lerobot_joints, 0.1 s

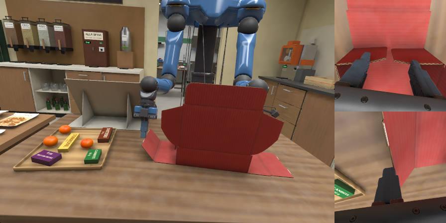R joints 10 14 88 2 -82 -9, 591 -298 81, 35 -2 -94, 2 100 -1, 0. L joints -9 25 76 0 -100 -93, 582 137 93, 2 0 -100, 98 -20 2, 71. Torso joints 717. Base. Camera 1261 -148 424, -95 -7 -32, -10 99 6
{"right_j1.pos": 10.1, "right_j2.pos": 14.3, "right_j3.pos": 87.7, "right_j4.pos": 2.5, "right_j5.pos": -82.1, "right_j6.pos": -8.7, "right_grip.pos": 0, "left_j1.pos": -8.8, "left_j2.pos": 25.2, "left_j3.pos": 76.0, "left_j4.pos": 0.0, "left_j5.pos": -100.2, "left_j6.pos": -92.5, "left_grip.pos": 76, "t1.pos": 717.0, "forward.pos": 0.0, "left.pos": 0.0, "turn_left.pos": 0.0}

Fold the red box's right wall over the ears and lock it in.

{"right_j1.pos": 7.3, "right_j2.pos": 14.6, "right_j3.pos": 88.3, "right_j4.pos": 2.0, "right_j5.pos": -83.2, "right_j6.pos": -5.9, "right_grip.pos": 0, "left_j1.pos": -8.5, "left_j2.pos": 26.1, "left_j3.pos": 72.5, "left_j4.pos": 0.2, "left_j5.pos": -98.8, "left_j6.pos": -92.9, "left_grip.pos": 79, "t1.pos": 716.0, "forward.pos": 0.0, "left.pos": 0.0, "turn_left.pos": 0.0}
